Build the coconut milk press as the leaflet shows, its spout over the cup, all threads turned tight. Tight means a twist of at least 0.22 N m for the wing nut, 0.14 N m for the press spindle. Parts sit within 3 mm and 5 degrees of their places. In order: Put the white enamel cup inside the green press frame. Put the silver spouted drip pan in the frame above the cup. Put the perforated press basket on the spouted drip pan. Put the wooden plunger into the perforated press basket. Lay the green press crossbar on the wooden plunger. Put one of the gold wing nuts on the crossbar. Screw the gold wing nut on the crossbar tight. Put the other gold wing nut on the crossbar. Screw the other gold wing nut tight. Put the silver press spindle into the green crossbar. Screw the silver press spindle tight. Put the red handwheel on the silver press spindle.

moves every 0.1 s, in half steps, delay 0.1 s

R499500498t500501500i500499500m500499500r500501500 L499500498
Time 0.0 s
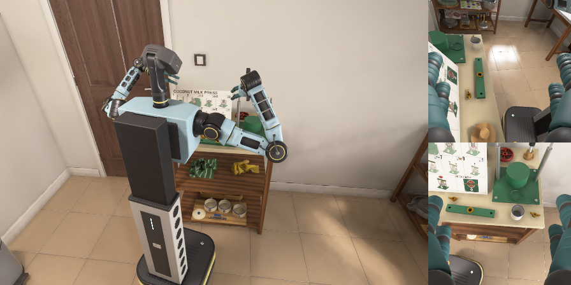C534 R534620531504560580600498496112t519434631i519566631m481566631r481434631e559651456 L433627595586534462466483407112t519566631i519434631m481434631r481566631e350655567

R506496499t500512500i500488500m500488500r500512500
R520494503
R543486508t500511500i500489500m500489500r500511500
R570480514503502501500t500510499i500490499m500490499r500510499
R596476520t500510500i500490500m500490500r500510500
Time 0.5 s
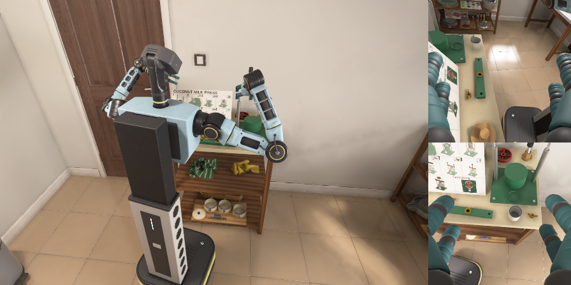C534 R540618532504560580600499496088t519448631i519552632m481552632r481447632e559651456 L433628595586534462466483408112t519566631i519434631m481434631r481566631e350655566

R613476527504504500500t500504500i500494500m500494500r500506500
R614492533t500513500i500480500m500480500r500520500
R601518538t500504500i500495500m500495500r500505500 L498498496
R577552544502504499500t500512499i500483499m500483499r500517499
R554586552t500496499i500506499m500506499r500494499
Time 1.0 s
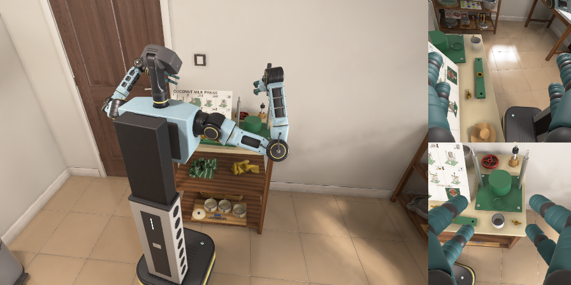C534 R561619540504559580600499495061t519461631i519538632m481538632r481462632e559652456 L433627595586534462466483407112t519566631i519434631m481434631r481566631e350655566

R535612556t500495500
R526628559
R519634558i500505500m500505500r500495500
R514638559
R507640551
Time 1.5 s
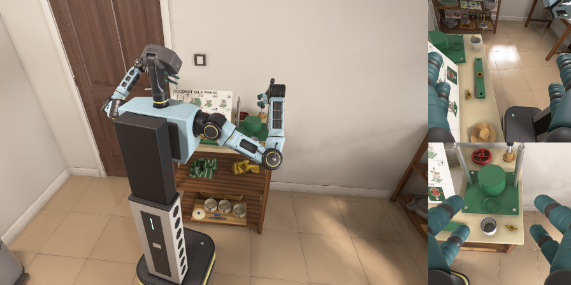C534 R568645552505559580600499494072t519456631i519544631m481544631r481456631e552666456 L433627595586534462466483407112t519566631i519434631m481434631r481566631e349655566

R498640542
R488642527
R474642515
R464644501503502501500
R455644493
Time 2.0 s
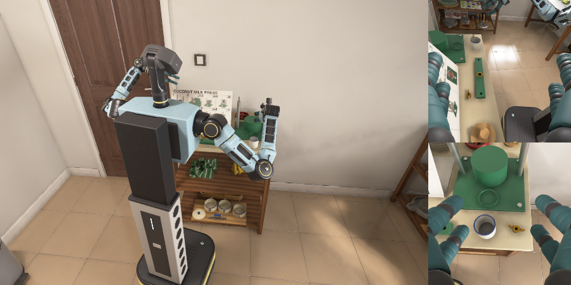C534 R566674559505559581600499494072t519456631i519544631m481544631r481456631e541678450 L433627595586534462466483408112t519566631i519434631m481434631r481566631e349655566

R455636488503502501500
R457622487503502501500
R465598490
R475574491
R484546493500502500500
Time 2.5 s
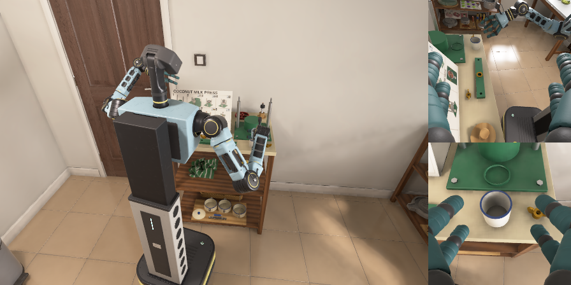C534 R558698557506557582600500493072t519456631i519544631m481544631r481456631e527685443 L432627595586534462466483408112t519566631i519434631m481434631r481566631e350655566

hold
R496508497
hold
hold
hold
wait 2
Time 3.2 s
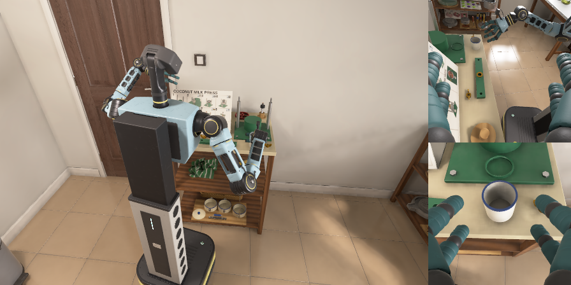C534 R557701557507558582600500492072t519456631i519544631m481544631r481456631e525685442 L433627595586534462466483408112t519566631i519434631m481434631r481566631e350655566

R498498496
R500496496
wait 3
R499506503
R499512510
R502524520
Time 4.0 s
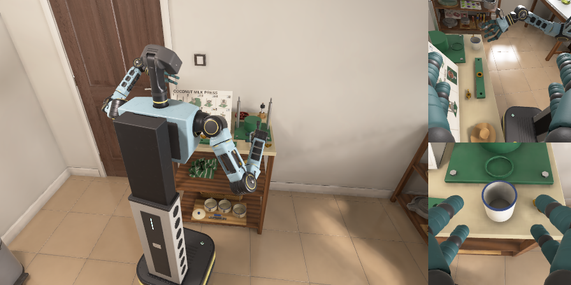C534 R557701557507558581600500492072t519456631i519544631m481544631r481456631e526685442 L433627595586534462466483408112t519566631i519434631m481434631r481566631e350655566

R502534529
R503544535
R503548542e499518539
R503548542e498520542
R502546540t500505500i500496500m500495500r500504500e498518542
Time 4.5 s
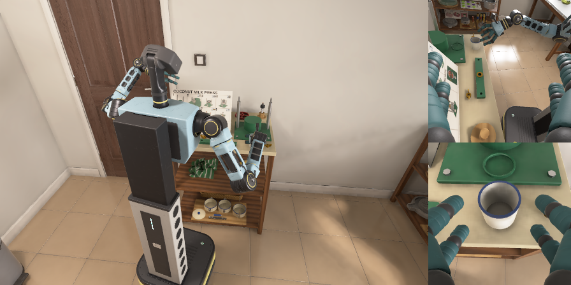C534 R558710564507558582600500492072t519456631i519544631m481544631r481456631e526688449 L433627595586534462466483407112t519566631i519434631m481434631r481566631e350655566

R501540534t500506500i500490500m500490500r500510500
R501532527t500504500i500496500m500496500r500504500
R501522518t500505500i500495500m500495500r500505500
R500514509t500505500i500496500m500496500r500504500
R500506504t500505500
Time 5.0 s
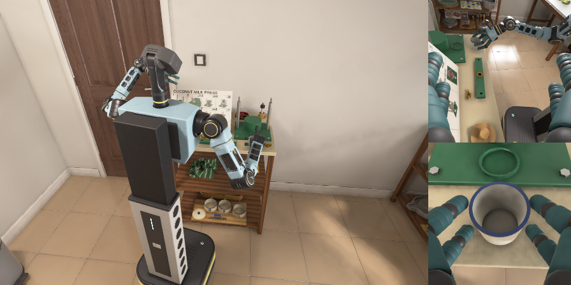C534 R558717570507558582600500492059t519462631i519538631m481537631r481462631e526690454 L433627595586534462466483407112t519566631i519434631m481434631r481566631e349655566

Rt500506499i500489499m500489499r500511499
Rt500501500i500499500m500499500r500501500
Rt500508499i500489498m500489498r500511498
Rt500516497i500476494m500476494r500524494
Rt500523494i500466489m500466489r500534489
Rt500520495i500470491m500470491r500530491
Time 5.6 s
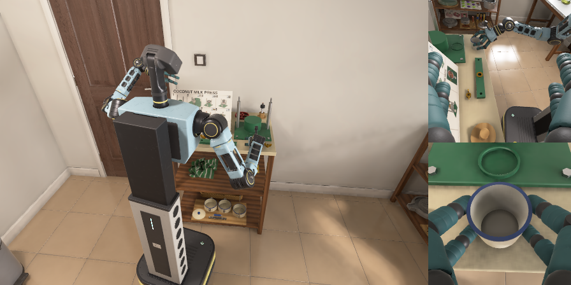C534 R558718571507558581600500492048t519468631i519532631m481532631r481468631e526690455 L432627595586534462466483408112t519566631i519434631m481434631r481566631e349655566

Rt500517496i500473492m500474492r500526492
Rt500514497i500476494m500476494r500523494
Rt500513497i500478494m500478494r500521494
Rt500512498i500480495m500480495r500520495
Rr500519496
R499496498t500511498i500481496m500482496r500518496
R499490498i500482496
R500482500
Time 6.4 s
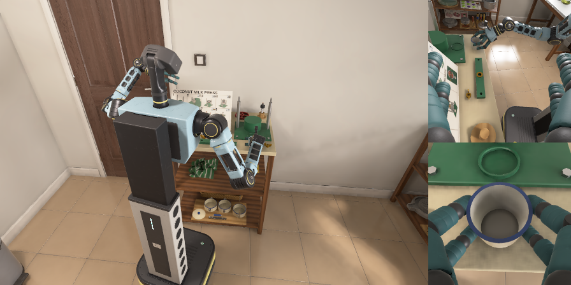C534 R558717571507558581600500492047t519468631i519532631m481531631r481468631e526690455 L433627595586534462466483408112t519566631i519434631m481434631r481566631e350655566

R502472504
R505466518
R506464536503500501500
R507468562503502501500
R508478585e513508589
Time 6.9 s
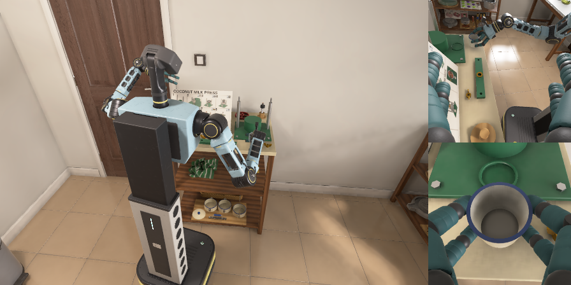C534 R559711576507557582600500492047t519468631i519532631m481531631r481468631e529690460 L433627595586534462466483407112t519566631i519434631m481434631r481566631e349655566

R506488597500504500500e506506602
R504494598t500510498m500483496r500517496e501502602
R501498584
R498500563502502499500
R498500538t500511498r500518496
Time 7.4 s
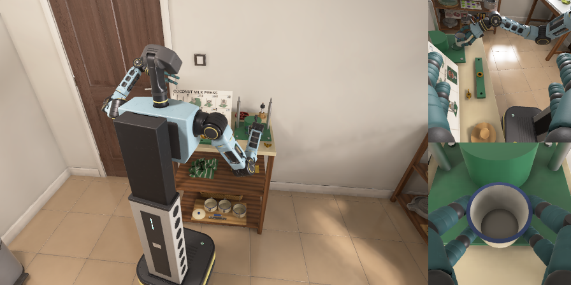C534 R560710595508557582599500490047t519468631i519532631m481531631r481468631e530690479 L433628595586534462466483407112t519566631i519434631m481434631r481566631e349655566

R498500517
hold
R500498500
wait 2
R499500498
R500502500497500499500
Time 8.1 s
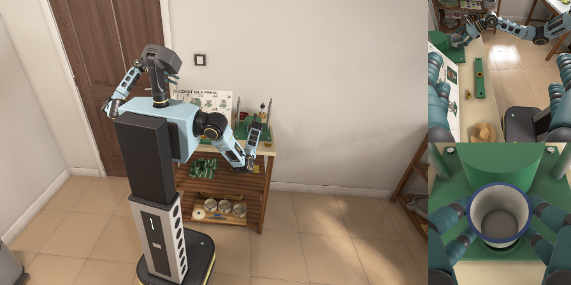C534 R560710598509557582599500489047t519468631i519532631m481531631r481468631e529690481 L432627595586534462466483408112t519566631i519434631m481434631r481566631e349655566

R500504500496502500500
R501506502495502498500
R500510500495502498500
R500512500
R501510497
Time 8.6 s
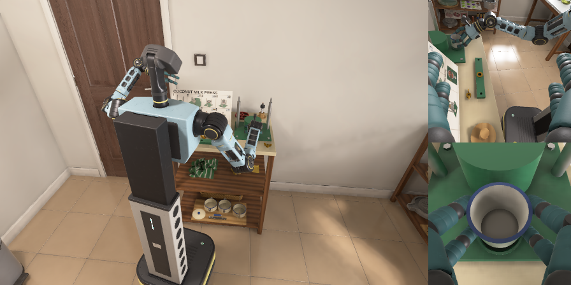C534 R560712598510559580599499488047t519468631i519532631m481531631r481468631e529690482 L432627595586534462466483408112t519566631i519434631m481434631r481566631e349655566

R501510497
R499508498
R499510498
R499508498
R499508498
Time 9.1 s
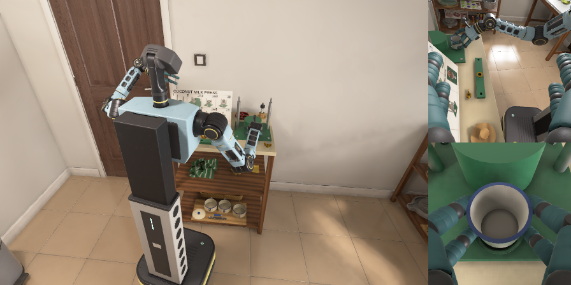C534 R560715598510560580599499488047t519468631i519532631m481531631r481468631e529690482 L432627595586534462466483408112t519566631i519434631m481434631r481566631e349655566

hold
hold
hold
R501502497t500505499i500491498m500491498r500509498 L501498511501494502500
Rt499500500i500499500m500501500r500499500 L502498529502486504500
Rt500498500i500502500m500502500r500498500 L505496554504474507500
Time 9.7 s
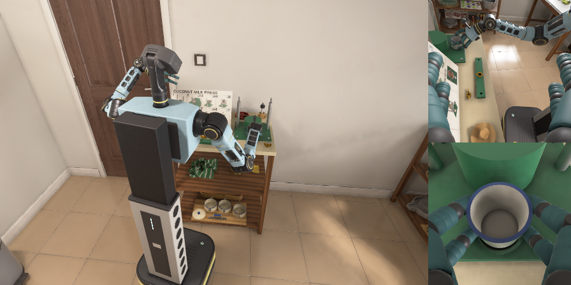C534 R560715598510559580599499488048t519468631i519532631m481532631r481468631e529690482 L433627596586535463467483407112t519566631i519434631m481434631r481566631e349654567

Rt500496500i500504500m500504500r500496500 L508494580505464509500
Rt500492500i500508500m500508500r500492500 L511492606505452513500
Rt500492500i500508500m500508500r500492500 L511490627506442515500
Rt500495500i500505500m500506500r500495500 L512490637507436517500
L512490642510432518500
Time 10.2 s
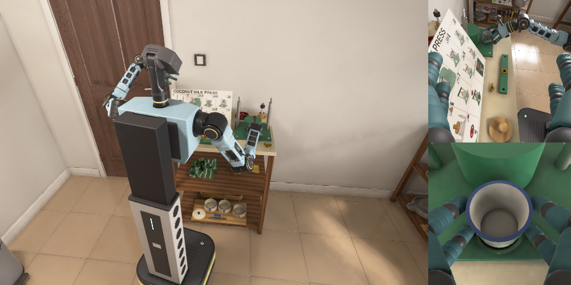C534 R560716598510560580599499488064t519459631i519540631m481540631r481460631e529690482 L434627617590543490497484401112t519566631i519434631m481434631r481566631e352648571

R499494494m500501500 L512490642510432518500
R499488489 L513488644510432518500
R497478479 L515488643510432518500
R495468471 L516488640510432518500
R494454460e505502472 L514488629509436516500
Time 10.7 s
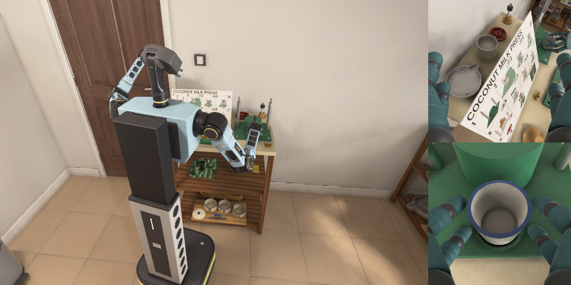C534 R560713596510560580599499488066t519459631i519541631m481541631r481459631e529690480 L437625648578553532543491410112t519566631i519434631m481434631r481566631e362638577

R494446453e507500467 L512490612509444513500
R494440448e507498464 L509490586509456511500
R494442451e508496466 L506494561507468508500
R493452458 L502496533505480504500
R494464469
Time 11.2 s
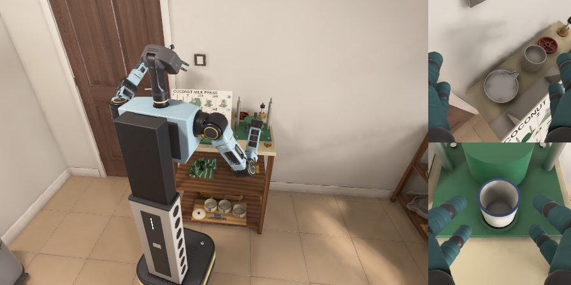C534 R559703587510559580599499488066t519459631i519541631m481541631r481459631e531690472 L439624668559558556569499428112t519566631i519434631m481434631r481566631e373631580

R497478481 L497498504
hold
L499498498
hold
hold
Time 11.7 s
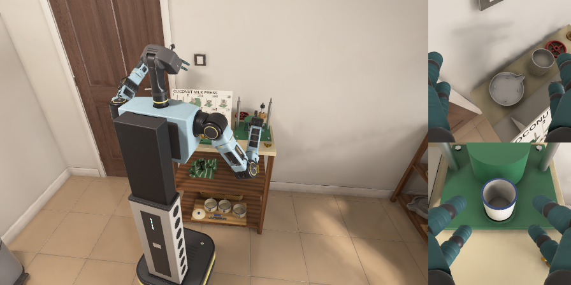C534 R558699584510560580599499488066t519459631i519541631m481541631r481459631e531690470 L438624670557557559572500430112t519566631i519434631m481434631r481566631e374631580

hold
hold
hold
L498498496
L497498495
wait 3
